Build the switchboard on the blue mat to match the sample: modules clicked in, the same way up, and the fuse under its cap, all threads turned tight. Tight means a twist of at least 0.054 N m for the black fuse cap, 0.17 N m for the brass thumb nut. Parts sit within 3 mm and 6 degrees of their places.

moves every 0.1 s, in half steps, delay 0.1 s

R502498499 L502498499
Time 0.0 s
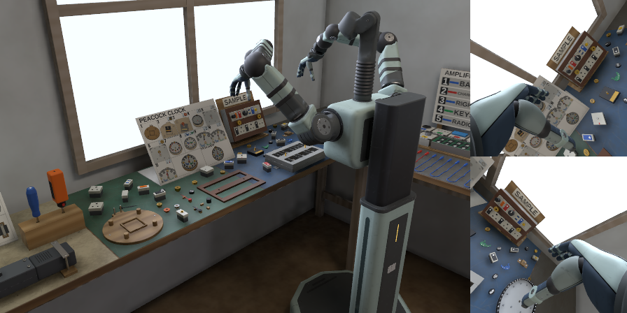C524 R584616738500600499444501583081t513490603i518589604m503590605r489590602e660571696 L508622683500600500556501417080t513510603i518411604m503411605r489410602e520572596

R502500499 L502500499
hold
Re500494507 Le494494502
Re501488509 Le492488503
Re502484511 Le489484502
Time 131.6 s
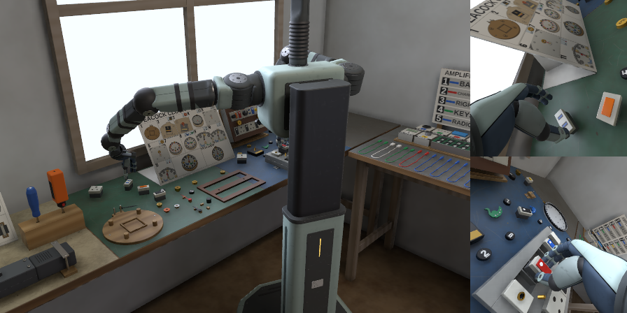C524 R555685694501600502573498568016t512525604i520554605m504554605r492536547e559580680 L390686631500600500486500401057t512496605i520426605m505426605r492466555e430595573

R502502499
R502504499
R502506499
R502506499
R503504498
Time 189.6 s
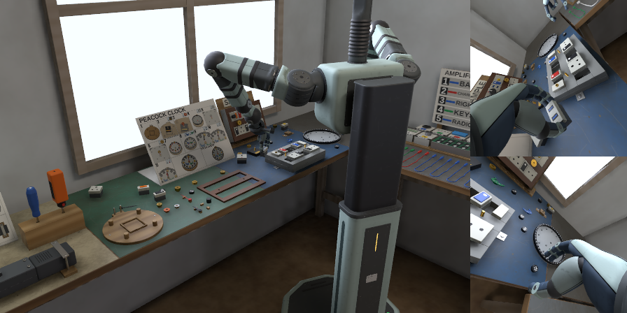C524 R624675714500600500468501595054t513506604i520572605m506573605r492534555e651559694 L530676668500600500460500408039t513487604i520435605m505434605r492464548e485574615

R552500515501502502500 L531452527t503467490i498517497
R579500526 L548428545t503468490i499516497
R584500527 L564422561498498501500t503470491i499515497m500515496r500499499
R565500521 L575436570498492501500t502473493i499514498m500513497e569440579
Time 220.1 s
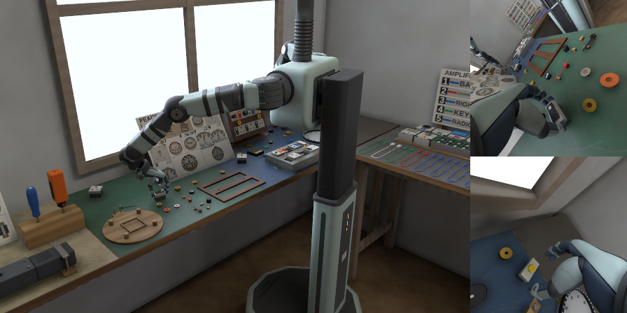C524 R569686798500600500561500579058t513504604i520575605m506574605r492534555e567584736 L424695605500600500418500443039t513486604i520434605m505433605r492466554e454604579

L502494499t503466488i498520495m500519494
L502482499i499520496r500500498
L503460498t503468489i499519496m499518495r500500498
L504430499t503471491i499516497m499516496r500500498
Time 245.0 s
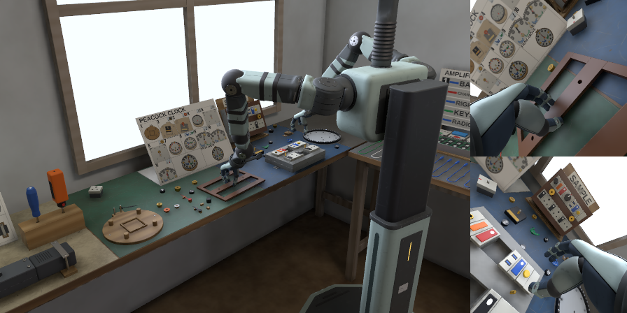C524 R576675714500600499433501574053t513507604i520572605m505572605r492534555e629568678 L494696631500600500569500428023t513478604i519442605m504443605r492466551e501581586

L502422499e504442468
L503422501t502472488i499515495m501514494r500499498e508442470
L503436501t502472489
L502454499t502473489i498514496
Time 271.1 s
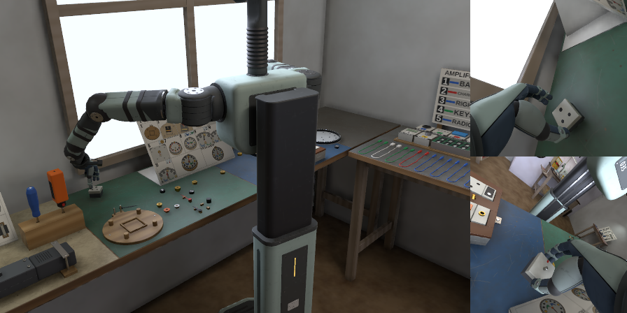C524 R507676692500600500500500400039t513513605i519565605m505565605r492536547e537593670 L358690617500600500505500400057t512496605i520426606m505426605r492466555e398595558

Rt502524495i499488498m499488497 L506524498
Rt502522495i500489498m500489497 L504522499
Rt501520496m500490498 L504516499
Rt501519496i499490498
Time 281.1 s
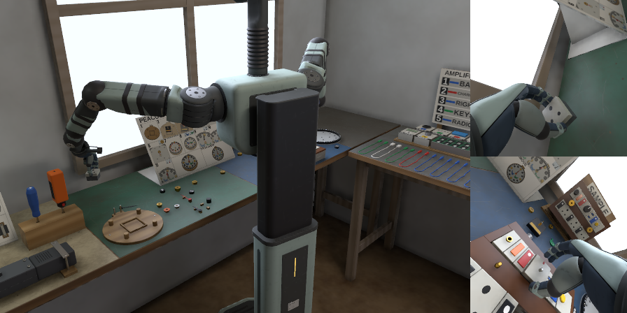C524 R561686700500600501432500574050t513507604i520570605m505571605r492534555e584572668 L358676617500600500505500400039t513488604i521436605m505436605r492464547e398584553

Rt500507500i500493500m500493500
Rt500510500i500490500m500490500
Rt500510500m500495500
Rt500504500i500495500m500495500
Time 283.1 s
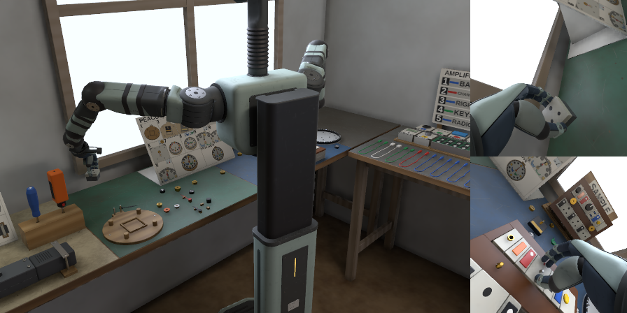C524 R561688700501600501433500574023t511522604i520558605m505557605r492534556e584574669 L358676616500600500505500400039t513488604i521436605m505436605r492464547e398584553

Ri500501501 L510496493500494500500
L522496475500488500500
R507514495e512512499 L538494452500478500500
R507504495t503498501 L553494432500470500500
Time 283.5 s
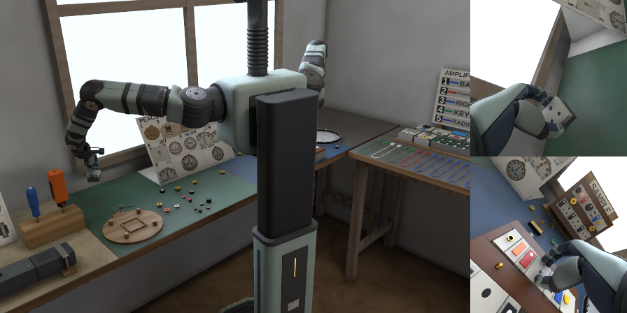C524 R560688700501600501433500574024t512521604i520558606m506558605r492534556e584574669 L363676609500600500517500401039t513488604i521436605m505436605r492464547e398581546

R507494495 L564492420500466500500e514492379
R505476497m499500500 L563494422498468501500e520504382
R502460496i500499500 L557498431500472500500e520496423
R501454497t499501499 L551498436500474500500e519458468
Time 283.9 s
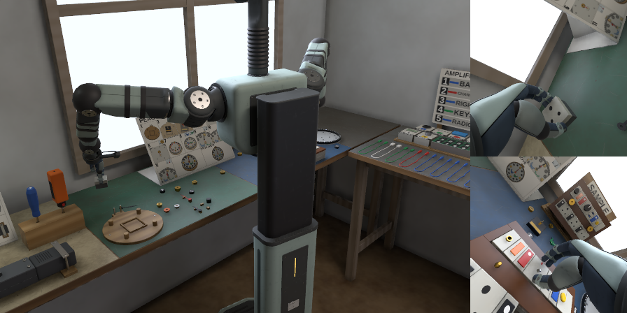C524 R561684700500600501433500574027t514519605i520559606m505558605r492534556e585570667 L375675595500600500536500407039t513488604i521436605m505436605r492464547e402579524

R500456500 L544496440500474500500e514442500
R501460502 L539498447500476500500e511450509
R503472501 L527498462500484500500e507466510
R502486496 L512498479e503486508
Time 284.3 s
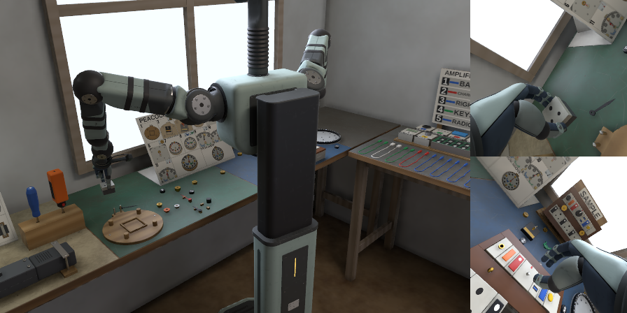C524 R561675700500600501433500574025t513521604i520558606m505558605r492534556e584562665 L383675585500600500551500414039t513488604i521436605m505436605r492464547e404569524

L504500492
L502500499
hold
B500498499
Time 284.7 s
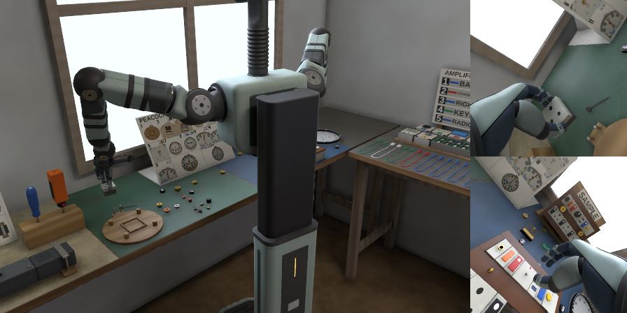C524 R561675699501600501433500574025t513521604i520558606m505558605r492534556e584562664 L383675585500600500551500414039t513488604i521436605m505436605r492464547e404568524

B499492498
B498484496
B497474494
B496466491
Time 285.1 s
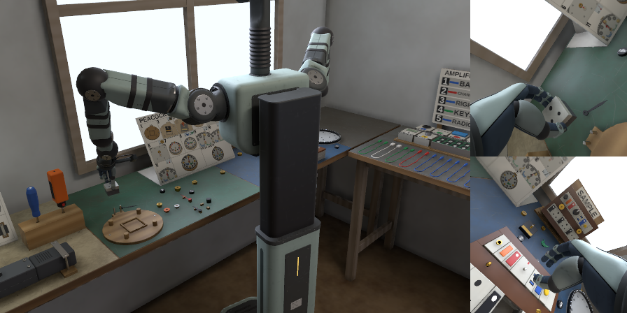C524 R570675702501600501434500575025t513521604i520558606m505558605r492534556e591562666 L390676589500600500550500413039t513488604i521436605m505436605r492464547e410568528

B495458489
R506502501 B495452488
B494446487
B493442485
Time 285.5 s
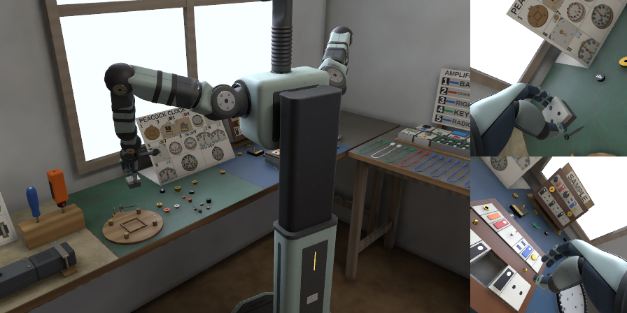C524 R592675708501600501436500577025t513521604i520558606m505558605r492534556e613562672 L408675602500600500547500412039t513488604i521436605m505436605r492464547e427568541

B492437484
B492434483
B492432483
B492431483
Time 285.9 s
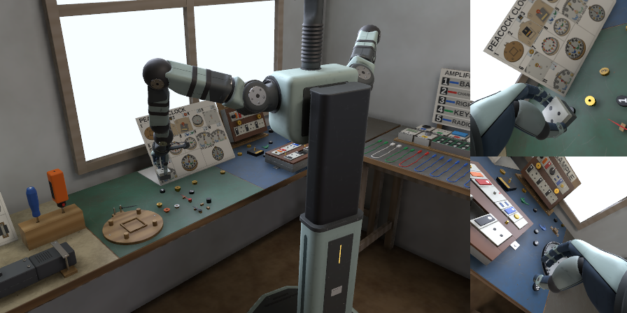C524 R625675716501600501440500580025t513521604i520558606m505558605r492534556e644562679 L436675618500600500543500410039t513488604i521436605m505436605r492464547e452568556

B492432483
B492435483
B492438484
B493442485
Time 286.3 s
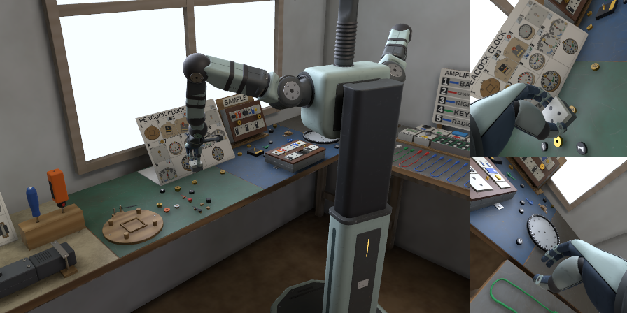C524 R659676722500600501444500583025t513521604i520558606m505558605r492534556e676562684 L466675634500600500538500408039t513488604i521436605m505436605r492464547e478568571

B493446487
B494452488
B495459490
B497467491
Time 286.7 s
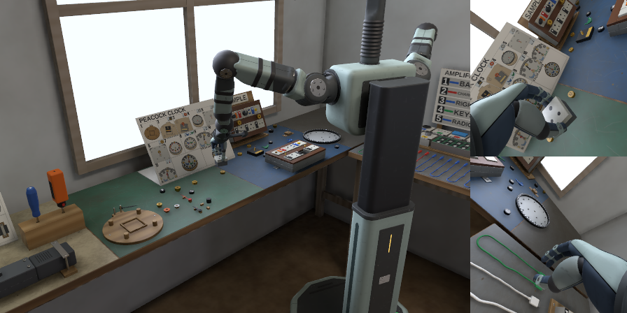C524 R685676725500600501447499585025t513521604i520558606m505558605r492534556e700562687 L489675645500600500535500406039t513488604i521436605m505436605r492464547e498568581

B497475494
B498484496
B499493498
hold
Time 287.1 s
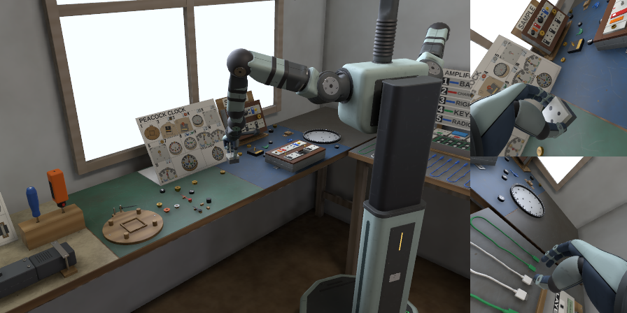C524 R694676726500600501449499586025t513521604i520558606m505558605r492534556e709562687 L497675648500600500533500406039t513488604i521436605m505436605r492464547e505569585

hold
hold
hold
hold
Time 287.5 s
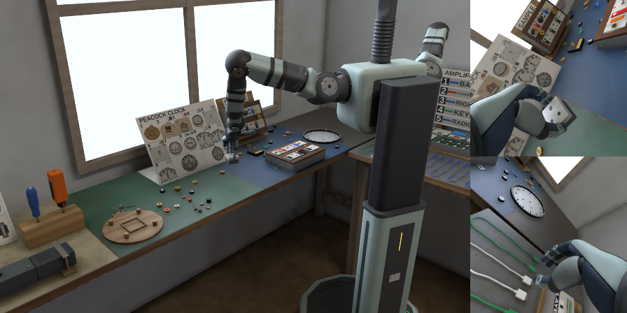C524 R693675726501600501449500586025t513521604i520558606m505558605r492534556e709562687 L496675648500600500533500406039t513488604i521436605m505436605r492464547e505568585

hold
hold
hold
L511484505500498500500e506480515
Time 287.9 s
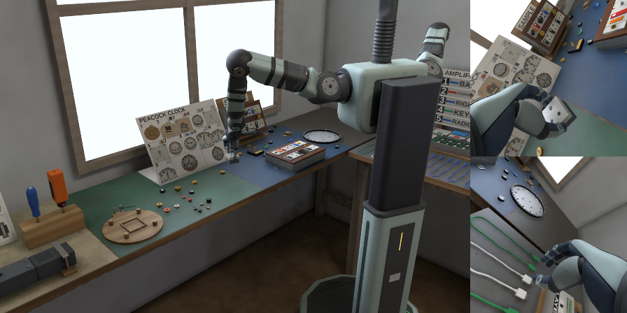C524 R693675726501600501449500586025t513521604i520558606m505558605r492534556e709562687 L496675648500600500533500406039t513488604i521436605m505436605r492464547e505568585

L527464515500496500500e514454539
L551438528500494500500e534420571
L571424543500490500500e552404590
L592434556498486501500e558420594
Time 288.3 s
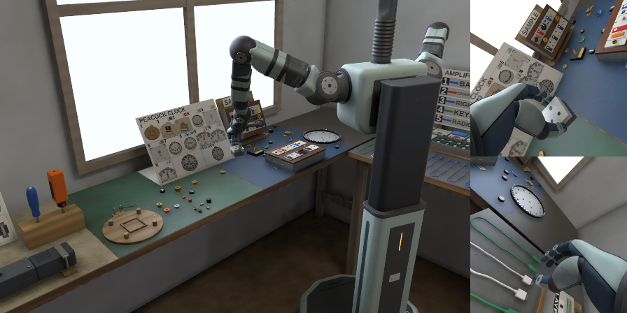C524 R693675726501600501449500586025t513521604i520558606m505558605r492534556e709562687 L505664654500600500538500408039t513488604i521436605m505436605r492464547e512553598

L605454561498486501500e559444603
L612476564499484498500e576460632
L617492567499482498500e609470658
L626500563500482500500
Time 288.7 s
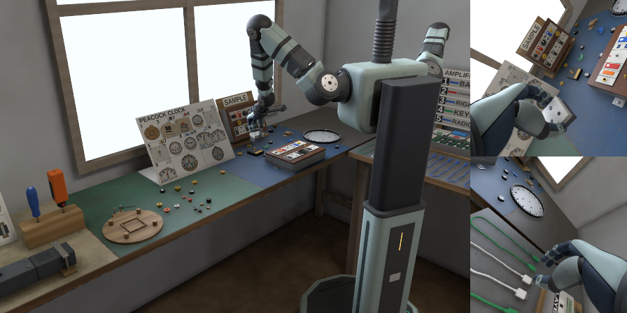C524 R693675726501600501449500586025t513521604i520558606m505558605r492534556e709562687 L531658670499600499550499413039t513488604i521436605m505436605r492464547e529543625

L632500557500482500500
L636500549500482500500
L632504543500482500500e663516570
L620526536502484499500e609544559
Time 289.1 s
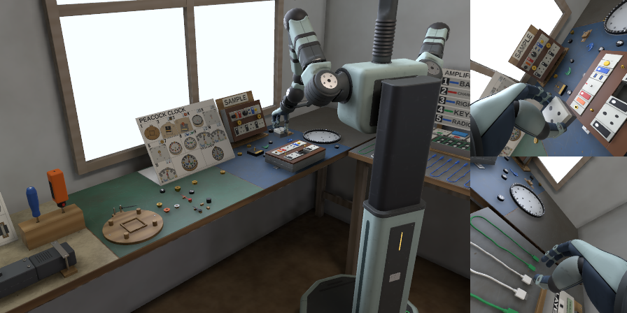C524 R694676727500600501449500586025t513521604i520558606m505558605r492534556e709562687 L556658680499600498559499419039t513488604i521436605m505436605r492464547e566543648

L603550533502486499500e555578562
L586578530500488500500e517610571
L571590526500488500500e499628566
L552578515e496612547
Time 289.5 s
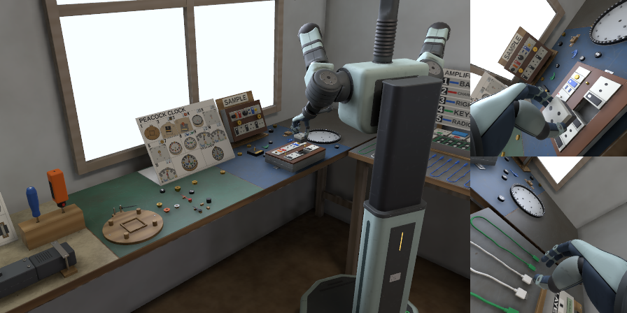C524 R693675726501600501449500586025t513521604i520558606m505558605r492534556e709562687 L576673687499600498566499425039t513488604i521436605m505436605r492464547e572564662

L533550506502496499500e500574524
L516524501e502538511
L503506498e502514503
Le498504501
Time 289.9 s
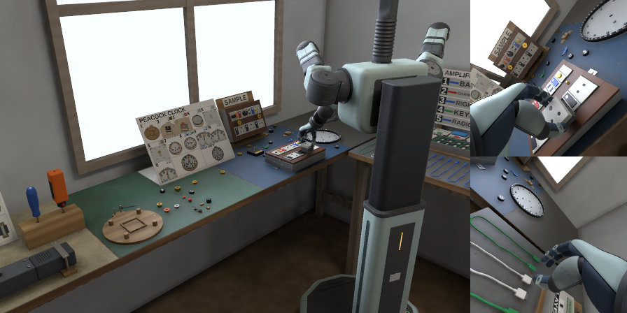C524 R693675726501600501449499586025t513521604i520558606m505558605r492534556e709562687 L581680688500600499568499426039t513488604i521436605m505436605r492464547e573574665

L498498497500500500500
hold
L499500498
L494498502
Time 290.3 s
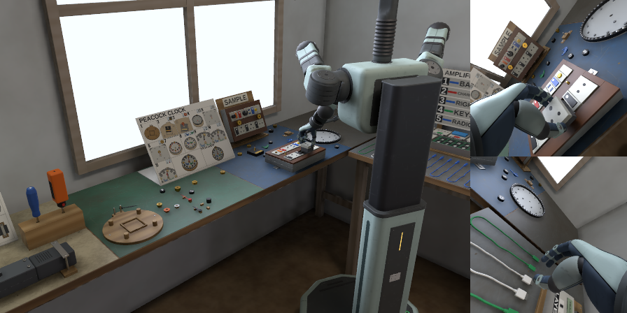C524 R693676726501600501449500586025t513521604i520558606m505558605r492534556e709562687 L581680688499600498568499426039t513488604i521436605m505436605r492464547e572575665

L488498504
L483496507503500501500
L481498508504502499500
L485500506
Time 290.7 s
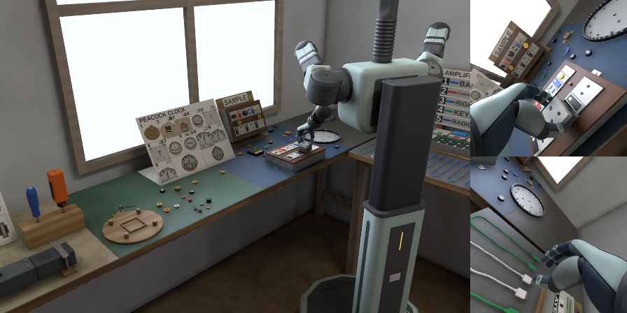C524 R693675726501600501449500586025t513521604i520558606m505558605r492534556e709562687 L578680690499600500567500426039t513488604i521436605m505436605r492464547e570574665

L491502501
L497508499
L499516498
L501518497
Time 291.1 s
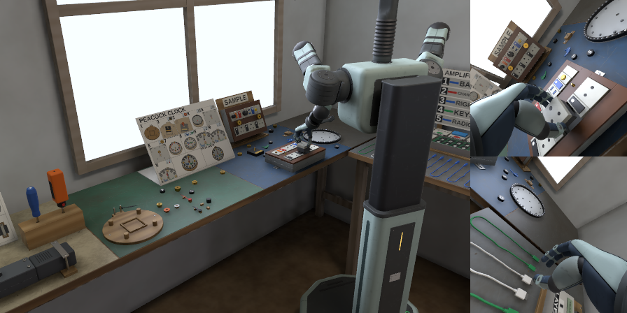C524 R693675726501600501449500586025t513521604i520558606m505558605r492534556e709562687 L577682691500600500567500426039t513488604i521436605m505436605r492464547e569576665

L499514498
L499506498
hold
hold
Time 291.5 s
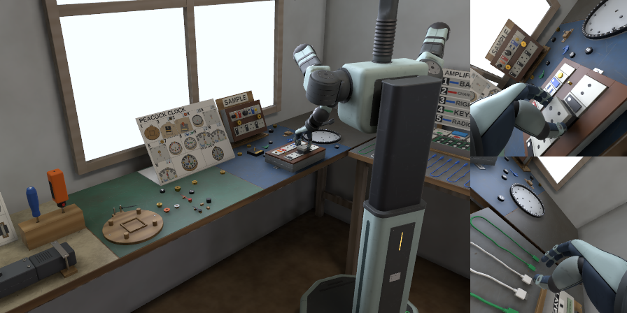C524 R693675726501600501449500586025t513521604i520558606m505558605r492534556e709562687 L577684691500600500567500426039t513488604i521436605m505436605r492464547e570577666

hold
hold
L498500497
L495502496
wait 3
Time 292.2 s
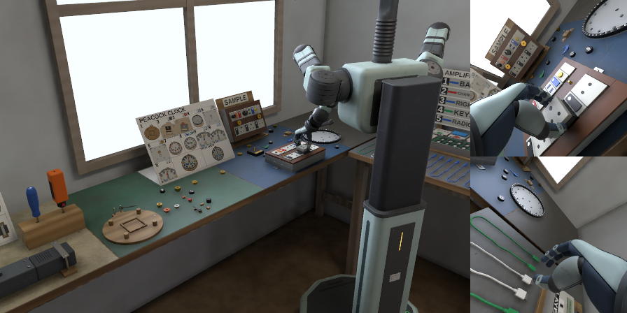C524 R693675726501600501449500586025t513521604i520558606m505558605r492534556e709562687 L576685690500600500567500426039t513488604i521436605m505436605r492464547e570578666

hold
L501496497
hold
L502498496
L501498497
hold
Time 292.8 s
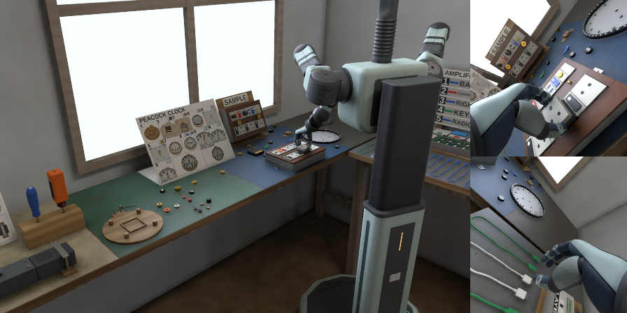C524 R693675726501600501449500586025t513521604i520558606m505558605r492534556e709562687 L577684690500600500567500426039t513488604i521436605m505436605r492464547e570578666

L499498498
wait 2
L501502497
L501506497
L501508497t502478495i498510498m500510497
L499506498
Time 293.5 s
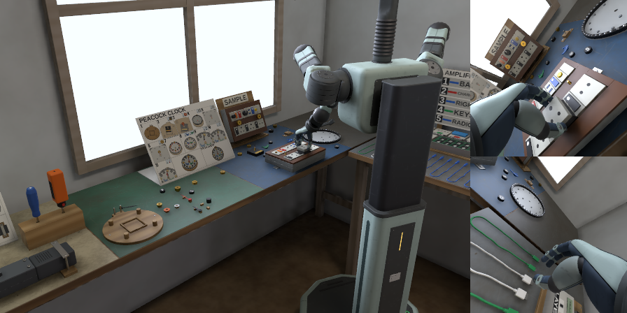C524 R693675726501600501449500586025t513521604i520558606m505558605r492534556e709562687 L577685690500600500567500426039t513488604i521436605m505436605r492464547e570579666

L498504497
Lt502477495i499511498m499511497
hold
hold
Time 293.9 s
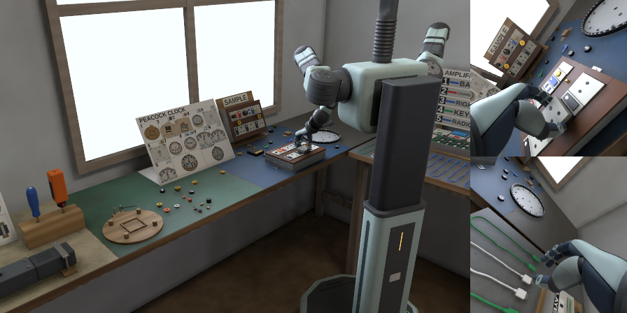C524 R693675726501600501449500586025t513521604i520558606m505558605r492534556e709562687 L577686690500600500567500426039t513488604i520436605m505436605r492464547e570579666

L501504497
L501508497500502500500
L499512498
L501512497500502500500t501482497i499509499m500509498
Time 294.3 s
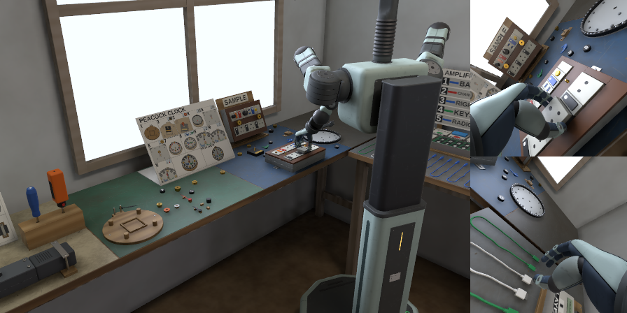C524 R693675726501600501449500586025t513521604i520558606m505558605r492534556e709562687 L577687690499600500566500425039t513488604i520436605m505436605r492464547e570580666

L499510496t500494500i500503500m500503500
Lt500501500i500499500m500499500
hold
Li500499500m500499500
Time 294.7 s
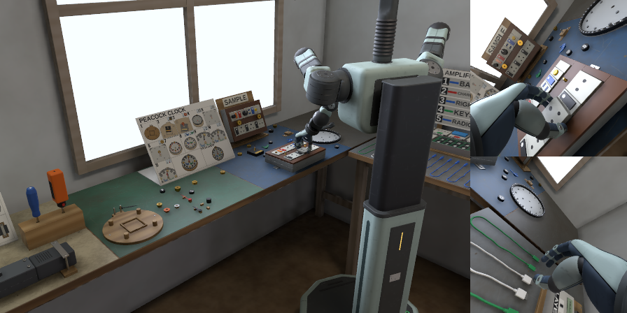C524 R693676726501600501449500586025t513521604i520558606m505558605r492534556e709562687 L577688690499600500566501425043t513490604i520434605m505434605r492464547e571581666

Lt500501500i500499500m500499500
Lt500503500i500497500m500497500
Lt500504500i500494500m500494500r500501502
Li500493500m500494500r500501504
L499502498m500494500r500502505
Lt500499500i500496500m501496500r500501505
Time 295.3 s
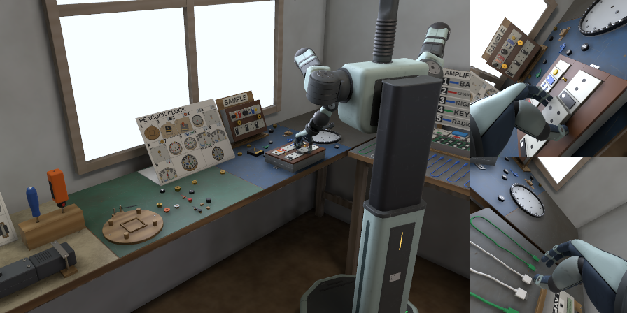C524 R693675726501600501449499586025t513521604i520558606m505558605r492534556e709562687 L577688690499600500566501425051t513493604i520429605m505429605r492465550e571581667

L499494498i500497500r500500504
L499486498i500499500m501500501r500500503
L499480498t500495500i500503500m500503500
L498482497t500487499i500508500m499507499r500500499
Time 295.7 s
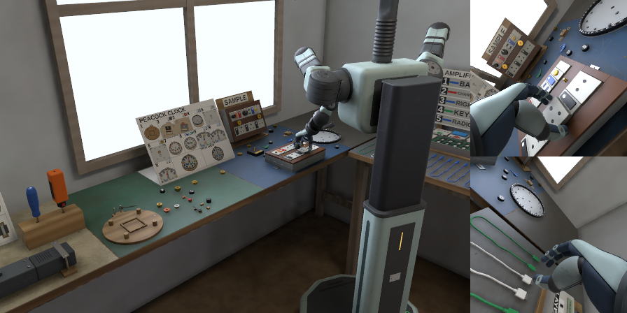C524 R693676726501600501449500586025t513521604i520558606m505558605r492534556e709562687 L577687691499600500566500425053t513492604i520427605m506427605r492466555e571579666

L499488496t499500500i500502500m500502500r500500501
Lr500500501
L499498498t500507500
Lt500498500i500502500m500502500
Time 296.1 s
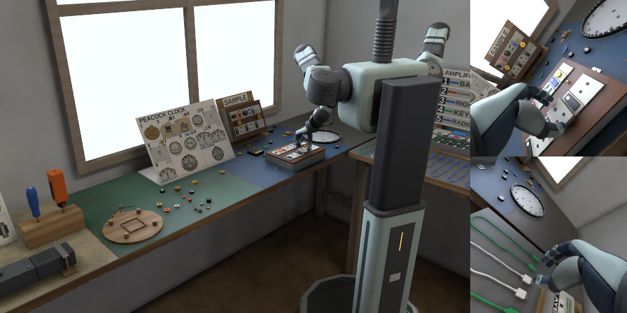C524 R693675726501600501449500586025t513521604i520558606m505558605r492534556e709562687 L577685690499600500566500425047t512490604i520430605m506430605r492466556e570578666

Lt500493500i500506500m500506500
Lt500489500i500510500m500509500
Lt500496500i500510500
Lt500496500i500505500m500505500
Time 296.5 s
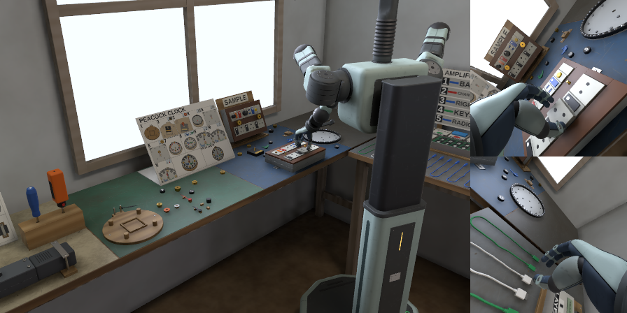C524 R693675726501600501449500586025t513521604i520558606m505558605r492534556e709562687 L577685690499600500566500425033t512483604i520437605m506437605r492466556e570578666

Lt500497500i500503500m500504500
Lt500501500i500501500m500501500
Lt501492499i500506499m500505499r500500499
Lt500499500i500501500m500501500
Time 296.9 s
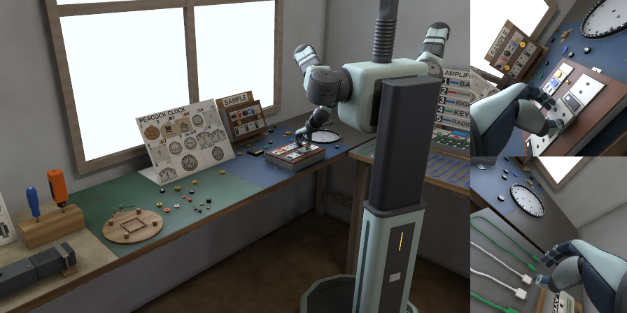C524 R693675726501600501449500586025t513521604i520558606m505558605r492534556e709562687 L577685690499600500566500425027t513481604i520442605m506441605r492466556e570578666

L501504497t500495499i500503499m500503499
L501510497t500501500i500498500m500499500
L499516498r500500501
L498520497t500502501i500497501
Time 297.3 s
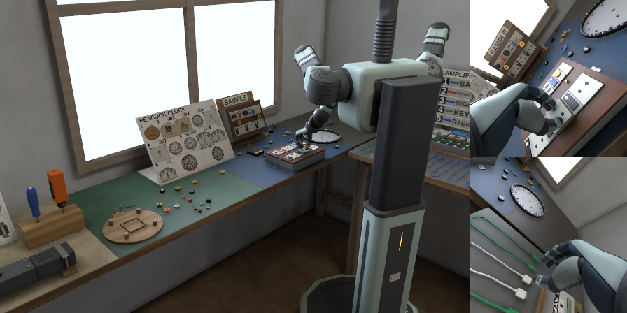C524 R693675726501600501449500586025t513521604i520558606m505558605r492534556e709562687 L577686691499600500566501425021t513477604i520445605m506444604r492466555e571579666

L498522497m500498501e495526503
L498522497t500502501e488530504
L498518497i500496501m500498501
Lt500503501i501496501
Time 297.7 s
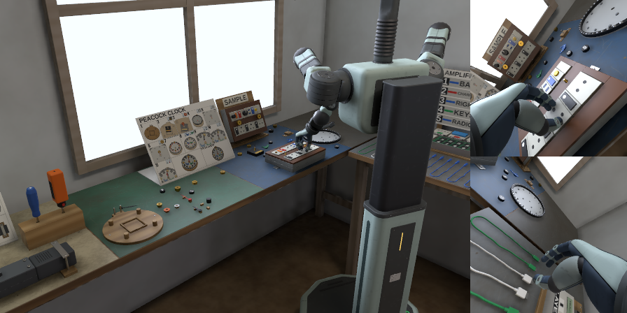C524 R693675726501600501449499586025t513521604i520558606m505558605r492534556e709562688 L577687691499600501566501425021t512477604i519444605m505443605r492466556e568582666

L498516497500500500500
Lt500504501i501495501
hold
Li501495501m500499501
Lt501504501i501494501
L497504495t501505501
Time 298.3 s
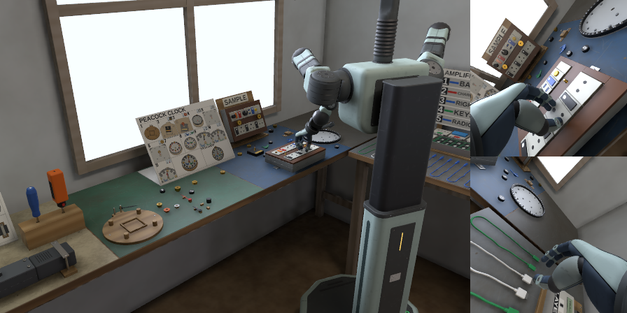C524 R693675726501600501449499586025t513521604i520558606m505558605r492534556e709562688 L577687691500600501566501425022t512478604i520444605m505443605r492466556e568582666

L490488492t501506501i501492501m500496501
L466462487t501510501i500490501m499492501
L442438479t500506500i500494500m500493500
L412442468t499502499i499499499m500496499
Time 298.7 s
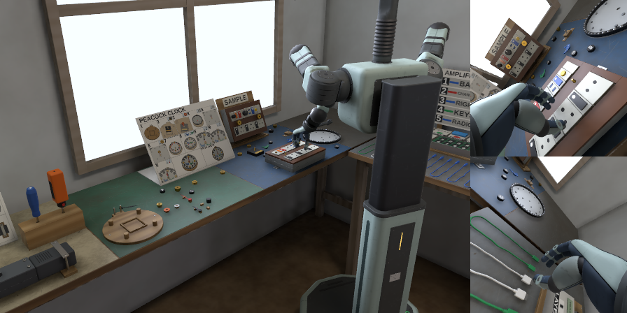C524 R693676727501600501449500586025t513521604i520558606m505558605r492534556e709562687 L571680689500600500566501425039t513486605i520434606m505436606r492466556e563574664

L388460461i499502499m500500499
L373480457e375468443
L367494456500498500500i500501500e368482428
L366498454e369488408
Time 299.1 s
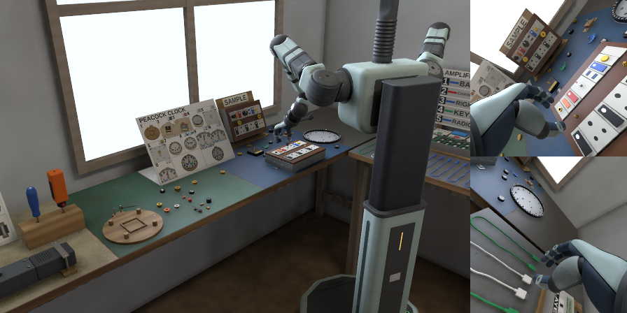C524 R693675726501600501449500586025t513521604i520558606m505558605r492534556e709562687 L545675680500600500566501425037t512486604i520435605m505436605r492466556e538566652

L369498452e376490391
L373498442
L374498437500500500500
L376498433
